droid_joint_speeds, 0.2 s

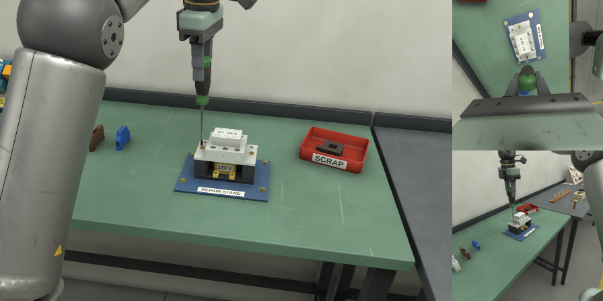R joints 20 24 11 64 -5 92 -90, 573 -125 243, 0 -1 -100, -99 17 0, 31. Torso joints 416. Camera -161 -262 535, 84 9 -54, 14 -99 4

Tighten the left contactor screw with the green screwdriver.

[0.24, 0.05, 0.38, -0.04, -0.15, 0.06, -2.15, 0.80, 0.000]
